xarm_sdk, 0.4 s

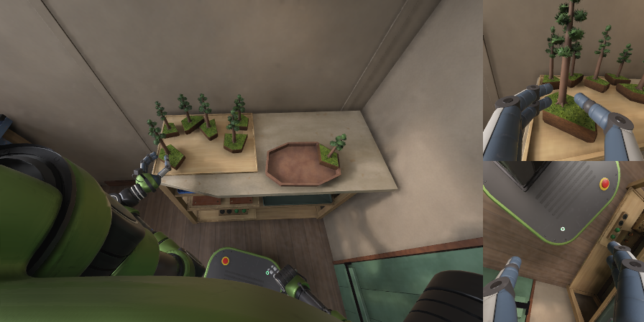R 116 -173 527, 13 16 -98, 63 75 20, 126, tips 0 -75 146, 12 74 147, -12 74 147. L 422 443 948, 99 8 -7, 8 -100 0, 32, tips 0 25 145, 12 -24 147, -12 -25 147. Camera 96 17 1626, 50 12 -86, 24 -97 0
right.set_servo_cartesian([115.9, -172.7, 526.7, 168.2, -0.2, 139.8])
right.set_gripper_position(850)
right.move_thumb(0.0, -74.9, 145.6)
right.move_index(11.5, 73.7, 146.7)
right.move_middle(-11.5, 73.7, 146.7)
left.set_servo_cartesian([421.6, 442.7, 948.0, 179.0, -86.1, 5.8])
left.set_gripper_position(219)
left.move_thumb(0.0, 25.1, 145.3)
left.move_index(11.5, -24.3, 146.6)
left.move_middle(-11.5, -24.6, 146.7)

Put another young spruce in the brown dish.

right.move_thumb(0.0, -74.8, 145.6)
right.move_index(11.5, 73.6, 146.8)
right.move_middle(-11.5, 73.6, 146.8)
left.set_servo_cartesian([436.2, 442.7, 945.8, 178.7, -86.1, 6.1])
left.set_gripper_position(220)
left.move_thumb(0.0, 25.7, 145.2)
left.move_index(11.5, -23.9, 146.5)
left.move_middle(-11.5, -24.7, 146.6)
